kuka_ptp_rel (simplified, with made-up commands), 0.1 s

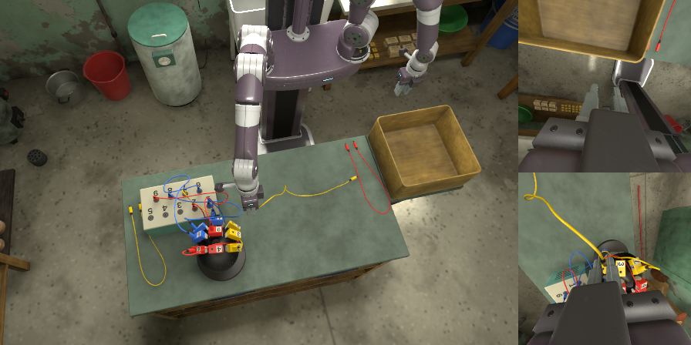R joints 15 41 18 67 7 41 -107, 595 -314 287, 23 2 -97, 97 -4 23, 11. L joints 52 -9 54 114 2 22 -54, 210 373 251, 0 -2 -100, -1 -100 2, 26. Torso joints 845. Base. Camera 974 -369 1446, -40 9 -91, 20 98 1

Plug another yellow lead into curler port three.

R: PTP_REL {A1 1.98, A2 0.67, A3 0.79, A4 -0.91, A5 5.38, A6 -1.90, A7 -5.10}
R: GRIP(0.3)
